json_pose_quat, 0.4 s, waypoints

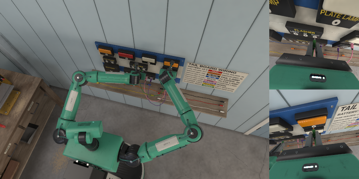R 702 -340 430, 72 -1 -70, 0 -100 1, 11. L 702 -123 323, 71 0 -70, -1 -100 -1, 11. Base. Camera -94 -419 1713, 41 19 -89, 28 -96 -8
{"right": {"position": [0.702, -0.340, 0.430], "rotation": [0.004, 0.922, 0.000, 0.388], "gripper": 0.011}, "left": {"position": [0.702, -0.123, 0.323], "rotation": [0.002, -0.923, 0.007, -0.384], "gripper": 0.011}, "base": [0.000, 0.000, 0.000]}

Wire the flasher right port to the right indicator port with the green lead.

{"right": {"position": [0.705, -0.339, 0.420], "gripper": 0.000}, "left": {"position": [0.704, -0.124, 0.313], "rotation": [0.001, -0.923, 0.006, -0.384], "gripper": 0.000}}
